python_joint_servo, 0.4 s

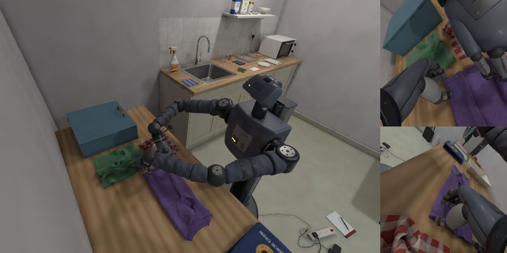R joints 62 54 -66 98 114 -73 -67, 468 -176 842, -3 12 -99, -20 97 12, 36, tips 15 21 124, 21 72 125, 4 73 125, -12 73 122, -27 75 109. L joints 82 -10 -84 39 96 -62 -33, 609 -157 843, -2 10 -99, -21 97 11, 36, tips 15 -21 124, 21 -72 126, 4 -72 126, -13 -73 122, -27 -75 109. Torso joints 602. Base. Camera 759 486 1690, -42 -66 -62, -88 47 9
right.servo_j([1.086, 0.942, -1.152, 1.703, 1.995, -1.278, -1.171])
right.gripper.move(0.036)
right.move_thumb(0.015, 0.021, 0.124)
right.move_index(0.021, 0.072, 0.125)
right.move_middle(0.004, 0.073, 0.125)
right.move_ring(-0.012, 0.073, 0.122)
right.move_little(-0.027, 0.075, 0.109)
left.servo_j([1.434, -0.173, -1.474, 0.685, 1.682, -1.080, -0.584])
left.gripper.move(0.036)
left.move_thumb(0.015, -0.021, 0.124)
left.move_index(0.021, -0.072, 0.126)
left.move_middle(0.004, -0.072, 0.126)
left.move_ring(-0.013, -0.073, 0.122)
left.move_little(-0.027, -0.075, 0.109)
torso.move(0.602)
base.move(0.000, 0.000, 0.000)

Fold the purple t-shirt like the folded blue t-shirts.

right.servo_j([1.069, 0.937, -1.155, 1.696, 1.985, -1.266, -1.184])
right.move_little(-0.027, 0.076, 0.109)
left.servo_j([1.418, -0.182, -1.473, 0.663, 1.677, -1.071, -0.602])
left.gripper.move(0.037)
left.move_ring(-0.013, -0.074, 0.122)
